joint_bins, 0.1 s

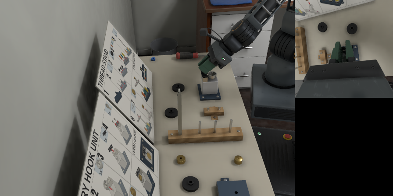R joints -48 -11 134 124 -28 78, 378 241 123, 69 18 -70, 24 -97 -1, 13. Torso joints 380. Base. Camera 289 1244 807, 24 -74 -63, -97 -24 -8

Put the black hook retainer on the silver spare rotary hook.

127 129 128 126 128 131 1 128 128 128 128
